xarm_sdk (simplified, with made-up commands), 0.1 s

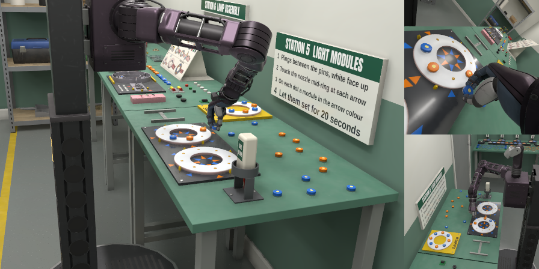R 354 -51 835, 1 -1 -100, -17 99 -1, 17, tips 12 24 104, 20 53 106, 5 54 105, -8 34 48, -18 34 43. Base. Camera -170 -1339 1303, 33 88 -34, 94 -34 4
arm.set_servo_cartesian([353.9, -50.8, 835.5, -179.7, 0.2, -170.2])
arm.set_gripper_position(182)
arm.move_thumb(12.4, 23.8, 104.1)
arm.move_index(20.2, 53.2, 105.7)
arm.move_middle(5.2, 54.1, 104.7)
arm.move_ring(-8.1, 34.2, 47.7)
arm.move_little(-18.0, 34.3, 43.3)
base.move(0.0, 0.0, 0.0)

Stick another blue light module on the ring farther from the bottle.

arm.set_servo_cartesian([319.7, -40.4, 826.7, -179.9, 0.0, -170.3])
arm.set_gripper_position(24)
arm.move_thumb(13.4, 36.2, 101.0)
arm.move_index(18.9, 45.6, 103.5)
arm.move_middle(5.0, 49.0, 102.8)
arm.move_ring(-8.2, 33.9, 48.2)
arm.move_little(-17.7, 34.4, 43.3)
base.move(-0.1, 0.0, 0.0)
